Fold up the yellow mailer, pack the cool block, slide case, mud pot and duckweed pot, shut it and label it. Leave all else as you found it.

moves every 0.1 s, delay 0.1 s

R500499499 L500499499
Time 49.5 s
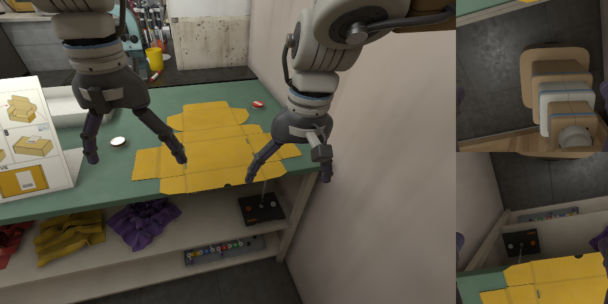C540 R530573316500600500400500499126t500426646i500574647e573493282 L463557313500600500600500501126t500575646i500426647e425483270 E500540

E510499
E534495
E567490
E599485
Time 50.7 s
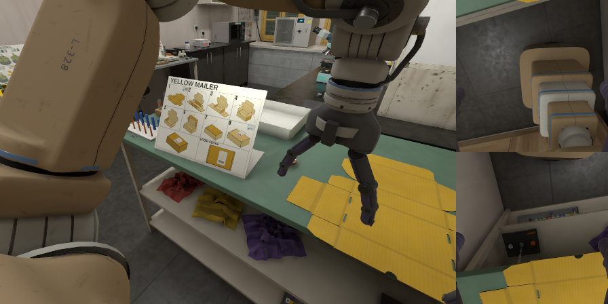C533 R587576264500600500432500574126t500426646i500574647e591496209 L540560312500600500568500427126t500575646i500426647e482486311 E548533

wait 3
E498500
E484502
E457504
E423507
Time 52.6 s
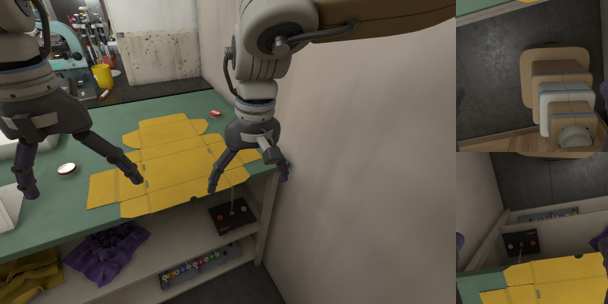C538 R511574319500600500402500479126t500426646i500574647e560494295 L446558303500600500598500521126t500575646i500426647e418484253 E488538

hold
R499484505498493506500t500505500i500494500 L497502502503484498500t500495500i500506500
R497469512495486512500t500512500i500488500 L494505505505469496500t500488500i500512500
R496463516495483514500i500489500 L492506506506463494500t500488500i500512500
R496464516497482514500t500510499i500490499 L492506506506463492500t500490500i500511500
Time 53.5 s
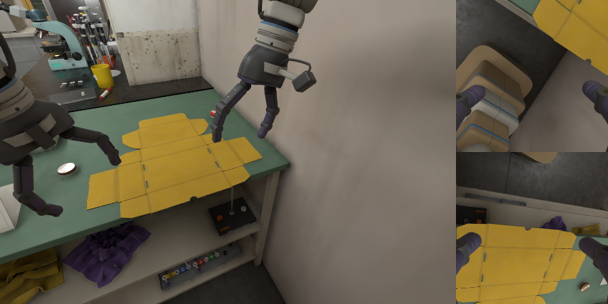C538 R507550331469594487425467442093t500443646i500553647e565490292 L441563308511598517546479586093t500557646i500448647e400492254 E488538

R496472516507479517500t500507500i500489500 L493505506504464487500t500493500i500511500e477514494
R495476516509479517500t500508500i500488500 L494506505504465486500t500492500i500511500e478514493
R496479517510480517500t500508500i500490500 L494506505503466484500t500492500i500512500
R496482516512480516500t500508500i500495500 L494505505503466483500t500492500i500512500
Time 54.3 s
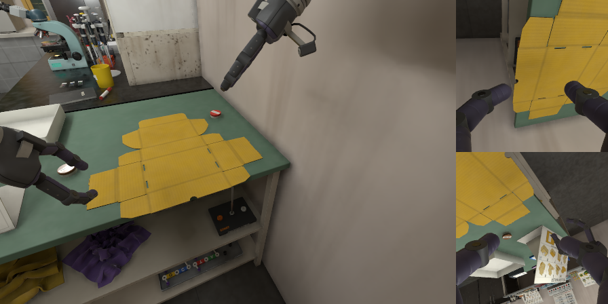C538 R502533346439577483493474404057t500461646i500535647e568494296 L436569315523586546438477575048t500539646i500474647e380506247 E488538

R496492515517482512500t500504499i500494499 L495505504502469479500t500488500e487514491
R496493513517483511500t500503500i500504501 L495505504502471479500t500497499i500507498
R497495507511490507500t500498501 L497502502501482487500t500489496i500519493
Lt500497500i500499500
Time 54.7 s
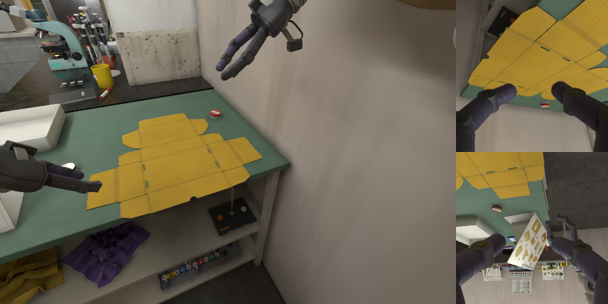C538 R499530352432571484521498402046t500466645i500529646e567499300 L433571317525577558409499541032t500528646i500479646e374513243 E488538

hold
Li500490503
Ri500501500
hold
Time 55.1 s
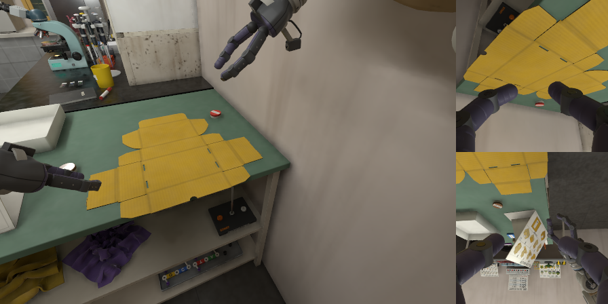C538 R499529352431571485521500402052t500465646i500534647e567500301 L433571317525577559408500539030t500524646i500477646e373514243 E488538

L502498499
R502499497
hold
L501498498
hold
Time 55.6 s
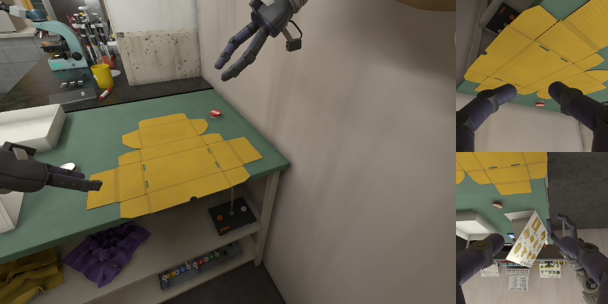C538 R499529352431571485521500402052t500465646i500534647e568500300 L433571317525577559408500539030t500524646i500477646e374513243 E488538

hold
B502502502
B508508509
B517517519
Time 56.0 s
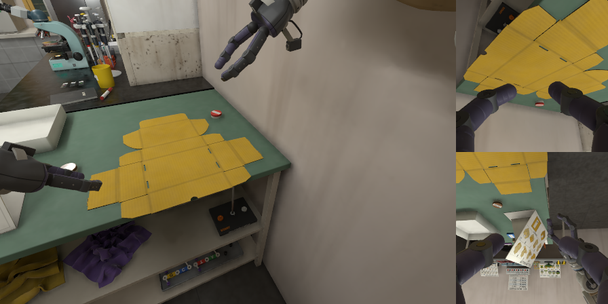C538 R499529352431570485521500402052t500465646i500534647e568500300 L433571317525577559408500539030t500524646i500477646e373513243 E488538

R497500499 L497500501500500499500 B525526528
B531532534
B534535537
B534536538
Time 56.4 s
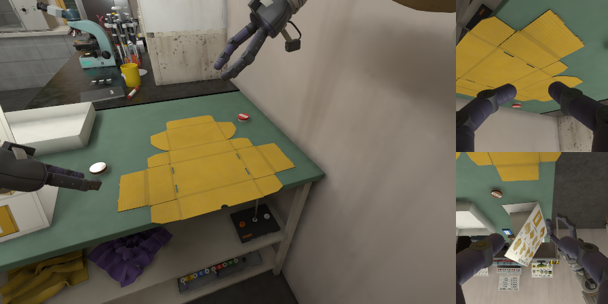C538 R499529352431571485521500402052t500465646i500534647e568500300 L433571317525577559408500539030t500524646i500477646e373514243 E488538

B530532534
B525526528
B517517519
B508508508
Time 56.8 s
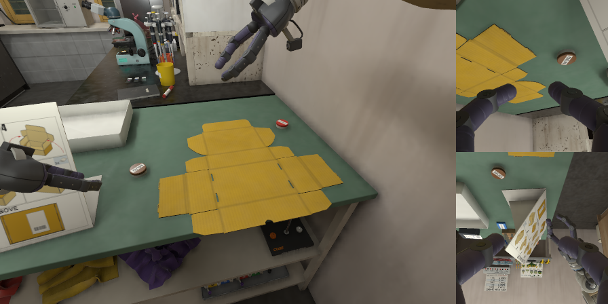C538 R500529352431571485521500402052t500465646i500534647e571499298 L434571317525577559408501539030t500524646i500477646e376514242 E488538

hold
hold
hold
hold
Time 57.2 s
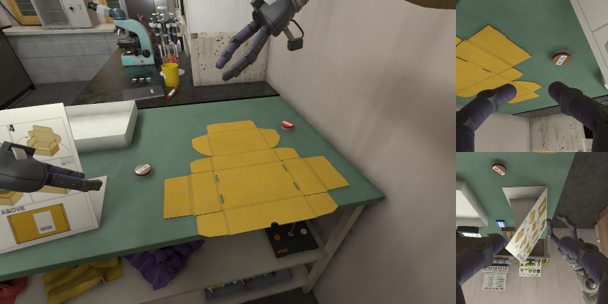C538 R499529352431570485521500402052t500465646i500534647e568499300 L433570317525577559408500539030t500524646i500477646e373514243 E488538

hold
hold
hold
R501520498
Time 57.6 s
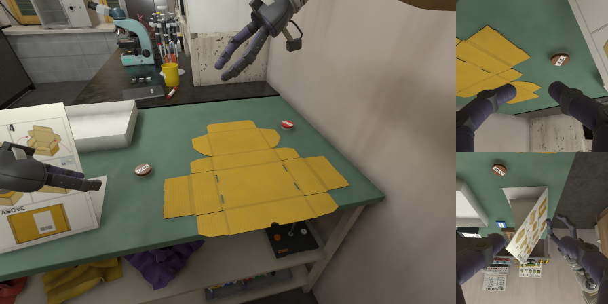C538 R499529352431571485521500402052t500465646i500534647e568500300 L433571317525577559408500539030t500524646i500477646e373514243 E488538

R501541498
R502548499
R502546499
R502548498
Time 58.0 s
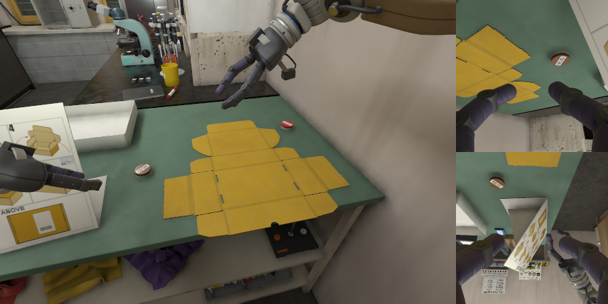C538 R499549352431570484521500402052t500465646i500534647e576505303 L433571317525577559408500539030t500524646i500477646e373514243 E488538

R501546499
R501546499
R501548498
R501547499
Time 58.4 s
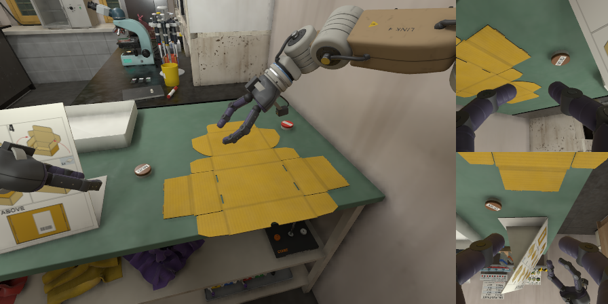C538 R499567352431570484521500402052t500465646i500534647e578511306 L433571317525577559408500539030t500524646i500477646e373514243 E488538

R501548499
R501546499501500500500
R501546499
R501541498
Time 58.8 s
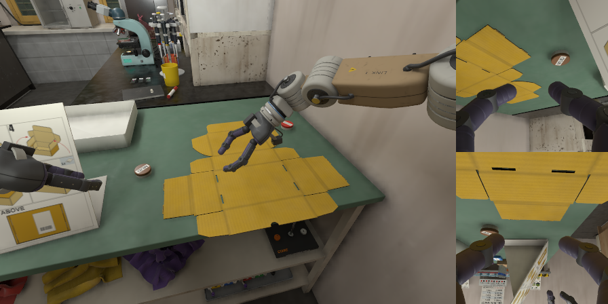C538 R499592352431571485522500402052t500465646i500534647e578525311 L433571317525577559408500539030t500524646i500477646e373514243 E488538

R501534498
R501530499
R501525499
R501515499
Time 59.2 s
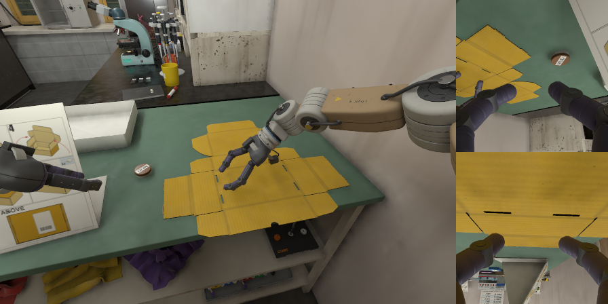C538 R499606352431571485522500402052t500465646i500534647e577533312 L433571317525577559408500539030t500524646i500477646e373514243 E488538

hold
R500499498
hold
hold
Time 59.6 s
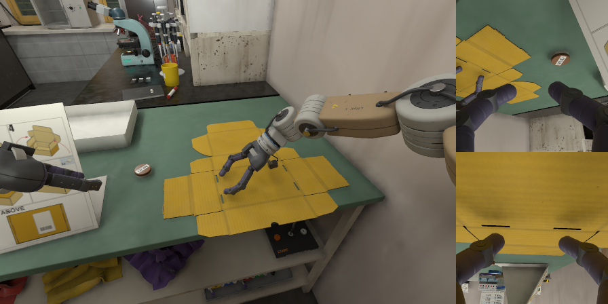C538 R499607352431571485521500402052t500465646i500534647e577534313 L433571317525577559408500539030t500524646i500477646e373514243 E488538

R501500499
R501502499
R500502499
R500501499
R501501498
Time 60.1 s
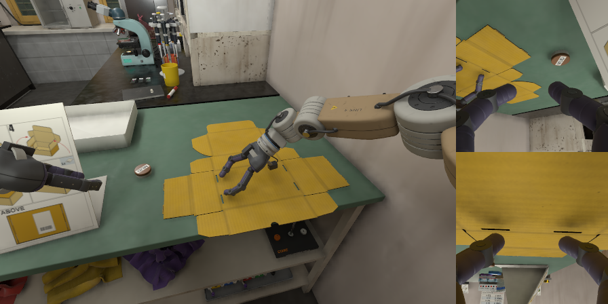C538 R499608352431571485521500402052t500465646i500534647e577535313 L433571317525577559408500539030t500524646i500477646e373514243 E488538

R501501498
R501500499
R500500499
R500501499
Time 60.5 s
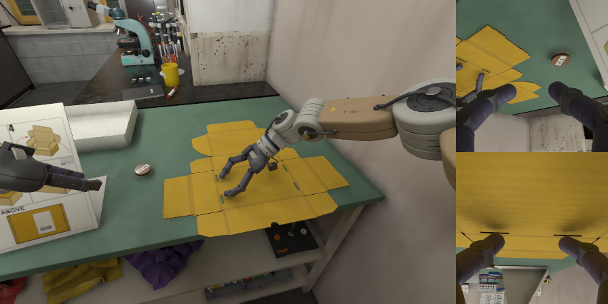C538 R499609352431571485521500402052t500465646i500534647e577536313 L433571317525577559408500539030t500524646i500477646e373514243 E488538

R501501499
R501501498
R501501498
R501501499
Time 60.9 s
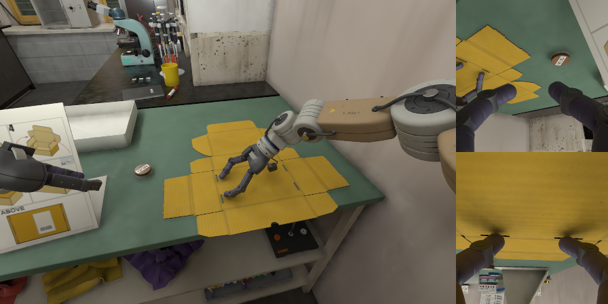C538 R499610352431571485522500402052t500465646i500534646e576536313 L433571317525577559408500539030t500524646i500477646e373514243 E488538

R501502499
R500498499
hold
hold
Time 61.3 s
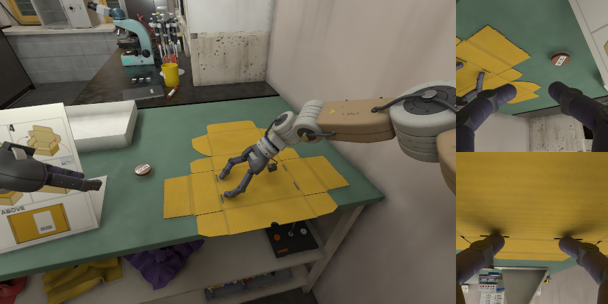C538 R499610352431571485521500402052t500465646i500534647e576536313 L433571317525577559408500539030t500524646i500477646e373514243 E488538

R501499498
hold
hold
R498500498
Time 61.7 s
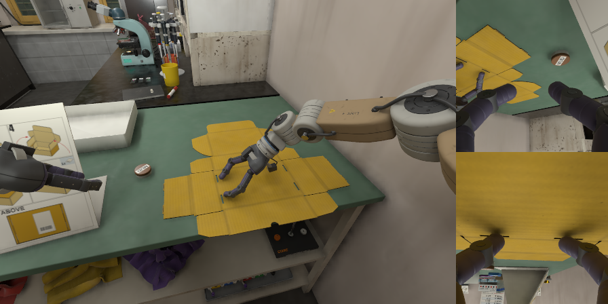C538 R499610352431571485521500402052t500465646i500534647e576536313 L433571317525577559408500539030t500524646i500477646e373514243 E488538

R495501498
R493502497
R492502496
R492502489
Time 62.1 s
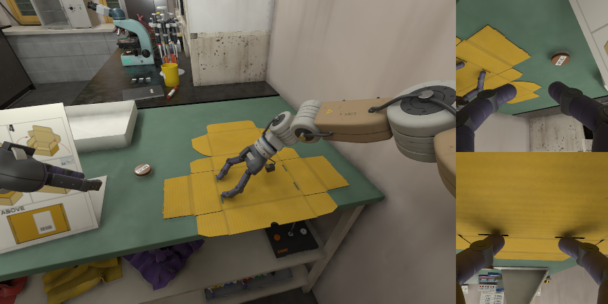C538 R497610352431570485522500402052t500465646i500533646e575537313 L433571317525577559408500539030t500524646i500477646e373514243 E488538

R492500482i500501501
R490500477500499500500
R486500476
R483500477t500501500i500503501
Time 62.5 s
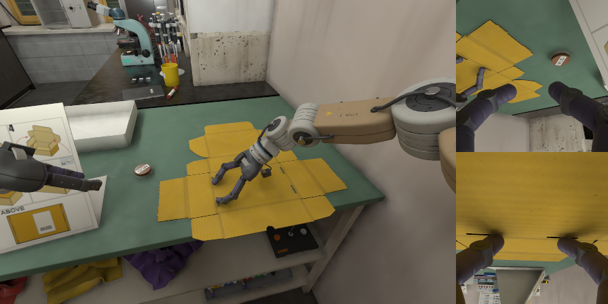C538 R493611344431571484522500402051t500465646i500533646e576535313 L433571317525577559408500539030t500524646i500477646e373514243 E488538

R481500477
R480500477
R481500477t500502500i500503500
R482501477
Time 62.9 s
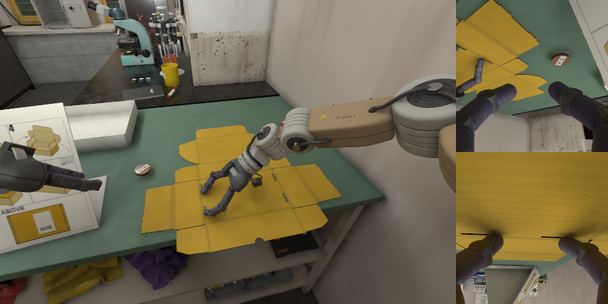C538 R485611335431571484522500402054t500464646i500534647e574534313 L433571317525577559408500539030t500524646i500477646e373514243 E488538

R484501477t500503500i500502500
R488500476
R493500477i500499500
R496500480t500506499i500492499
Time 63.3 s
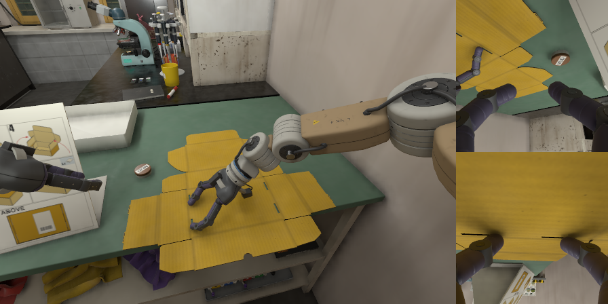C538 R479611327431571484522500402054t500464646i500535646e573534313 L433571317525577559408500539030t500524646i500477646e373514243 E488538

R497500483t500510498i500486498e497497500
R499500490t500511498i500486498
R500500496t500505499i500494499
Rt500500499i500502501
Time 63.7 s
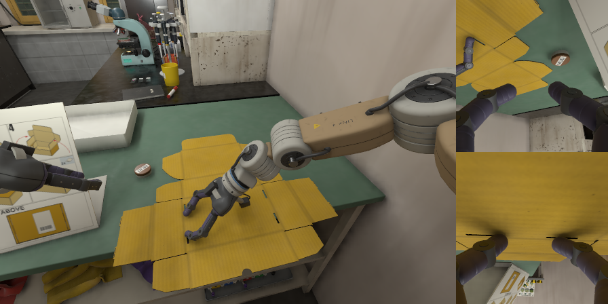C538 R477611320431571484522500403035t500471645i500523645e573532313 L433570317525577559408500539030t500524646i500477646e374514243 E488538

Rt500497500i500507501
Rt500497501i500507502
R501499501t500496501i500509502
R500498502t500494501i500511502
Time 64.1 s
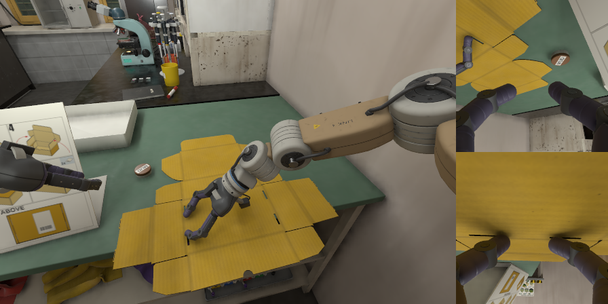C538 R477611320431571484522500403037t500471645i500524644e572533313 L433570317525577559408500539030t500524646i500477646e373514243 E488538

R500497502t500492501i500512502
R500496502t500493501i500511502
R500491501t500495501i500508501
R500485500t500499500
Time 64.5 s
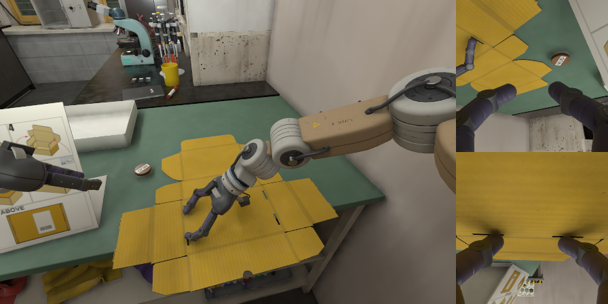C538 R477610321431571484522500403055t500463646i500535647e572532313 L433570317525577559408500539030t500524646i500477646e373514243 E488538

R501477500i500501500
R501471500i500499500
R501480499
hold
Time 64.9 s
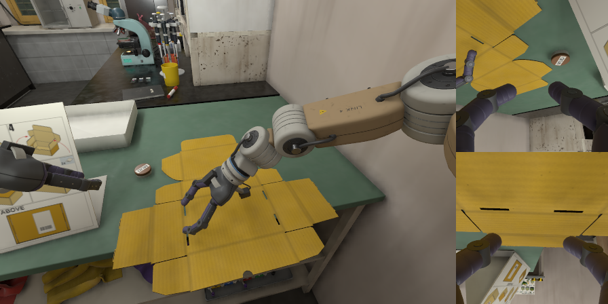C538 R477600321431570484522500402059t500462646i500538647e574526312 L433570317525577559408500539030t500524646i500477646e373514243 E488538

hold
hold
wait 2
R501498500
hold
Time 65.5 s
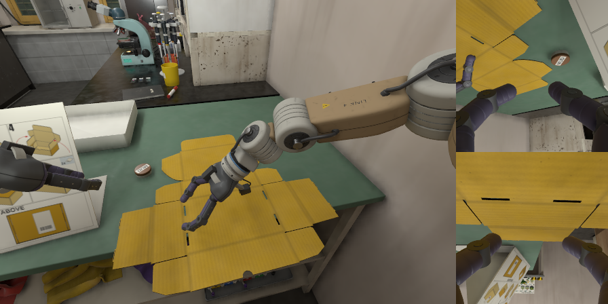C538 R477600321431571484522500403059t500462646i500538647e574526312 L433570317525577559408500539030t500524646i500477646e373514243 E488538

hold
hold
B496498499
B485493496
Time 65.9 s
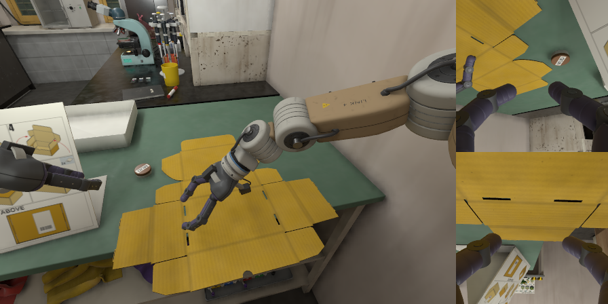C538 R477600321431571484522500403059t500462646i500538647e575526311 L433571317525577559408500539030t500524646i500477646e374513242 E488538

B472487492
B464484490
B464484491
B473488493
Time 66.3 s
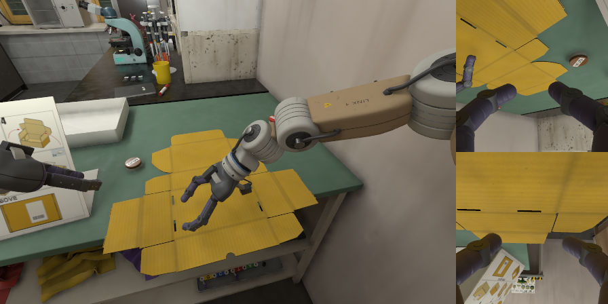C538 R477599321431570484522500403059t500462646i500538647e573526314 L434570317525577559408500539030t500524646i500477646e372513244 E488538

B488494497
hold
hold
hold
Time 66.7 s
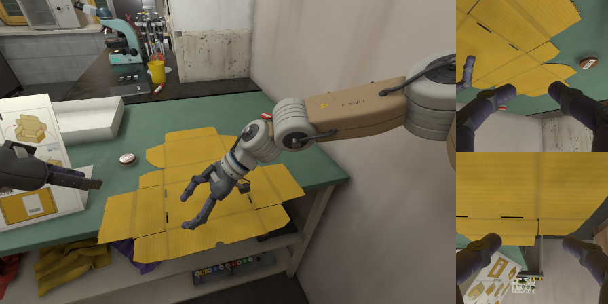C538 R477600322431571484522500403059t500462646i500538647e574526312 L433571318525577559408501539030t500524646i500477646e374514243 E488538

hold
hold
hold
hold
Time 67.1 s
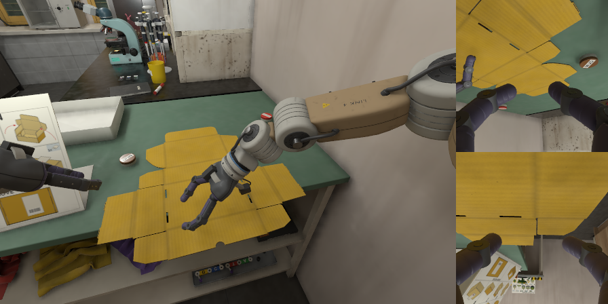C538 R477600322431571484522500403059t500462646i500538647e574526312 L433570317525577559408500539030t500524646i500477646e373514243 E488538

hold
hold
R505500501500505501500t500494500i500506500 L500505514498493491500
R509502503501510501500t500482500i500517500 L499511530496487482500
R510503504501512502500t500471500i500529500 L498514536495485479500
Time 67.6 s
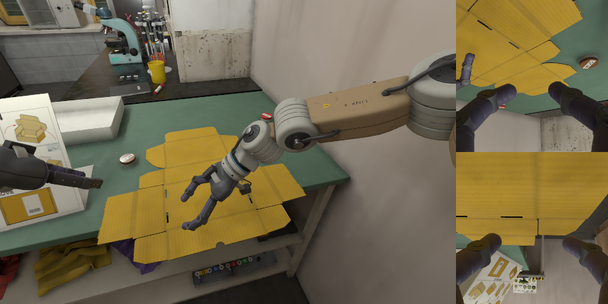C538 R478600322430570486519500402060t500461646i500538647e575526312 L433571320527576559406506535030t500524646i500477646e373515244 E488538

R510502503501512502500t500472500i500531499 L498515536496484479500
R510502503501511501500t500482500 L498514535496484479500
R510502503501511501500 L497514535496484479500
R510502504501512502500t500495499 L497515535496484479500e506519515
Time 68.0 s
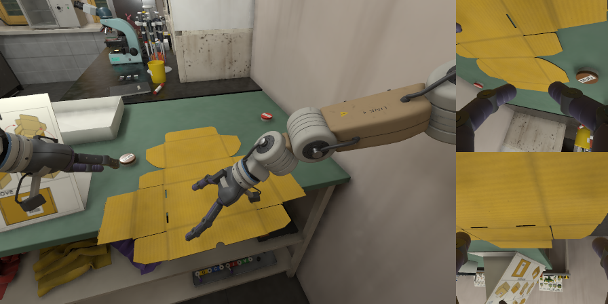C538 R482602325427569502500502400126t500428646i500572647e583528311 L432579338537570561409541509030t500524646i500477646e374527251 E488538

R510502504501512502500 L498514536496483479500e507522516
R510503504501512502500t500498499 L499514536496483478500e508523517
R509503503501511502500 L498515535496483478500
R509503503501511501500 L498515535496484479500
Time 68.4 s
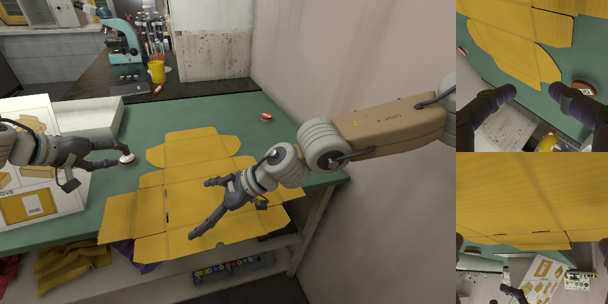C538 R486603327427567514484503401126t500425646i500574646e587530310 L431585352542563565424564487030t500524646i500477646e376533256 E488538

R509503503501511501500 L499514535497484479500
R508504503501510501500 L499516531497485481500
R507504503501509501500 L500518528497487484500
R505505502501507501500e499505501 L502520523498490488500
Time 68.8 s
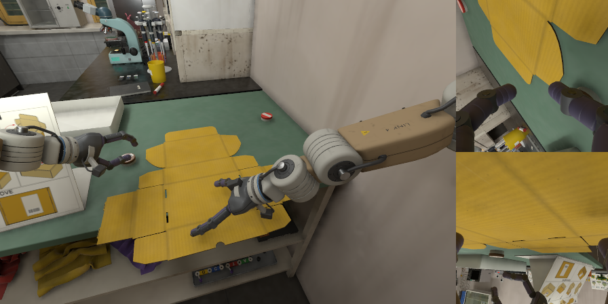C538 R490605329429565528467504406126t500425645i500574646e589533310 L430593368544554572455583466030t500524646i500477646e385546265 E488538

R503506500e498505502 L503522518499493491500
R502506499501502500500e497504502 L503522512
R502505500501502500500e499505502 L504521507500498499500
R501502499 L502513503
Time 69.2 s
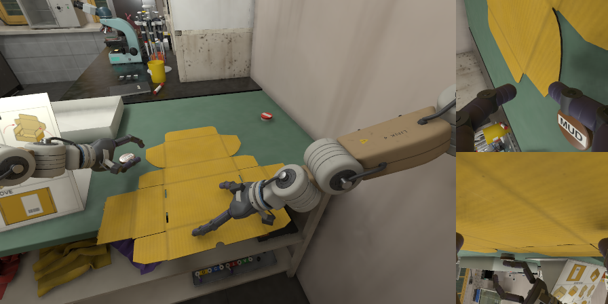C538 R491608330431564532461504408126t500425645i500574646e589534310 L431601376544550574467586461030t500524646i500477646e390552269 E488538

R501500499 L501504500
hold
hold
hold
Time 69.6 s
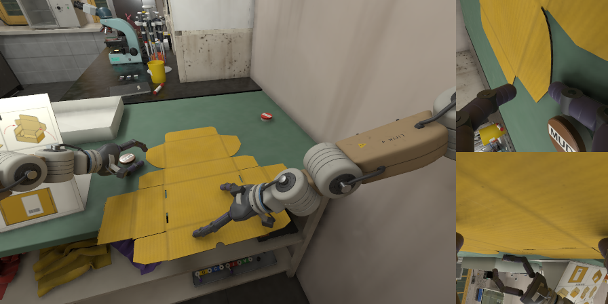C538 R491609330431564533461505408126t500425645i500574646e589535310 L431605377543550575467586461030t500524646i500477646e392555270 E488538

hold
R500501499503500499500
R500503499505500498500
R501504499506500497500
R501504499506500497500 L502498499
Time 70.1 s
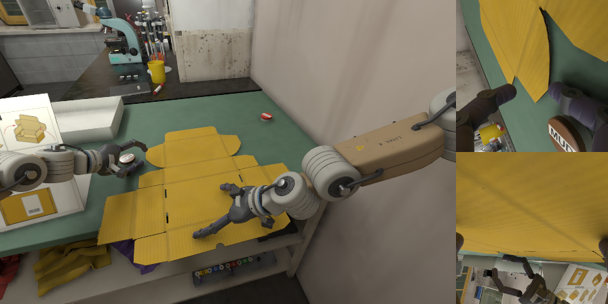C538 R491610330432564537461511409126t500425645i500575646e588536311 L431605377543550575467586461030t500524646i500477646e392555270 E488538

Rt500500501 L511499503
Ri500499501 L521499508
L526499510
L525499510
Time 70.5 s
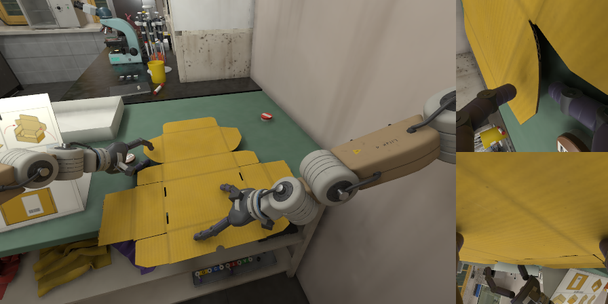C538 R491611330433564538461514409126t500425646i500575646e587536311 L437606380544550574467586461030t500524646i500477646e396555272 E488538

R500499499497500502500 L514499505
R500498499493500503500 L505498500
R500496499492500503500
R500496500492500504500
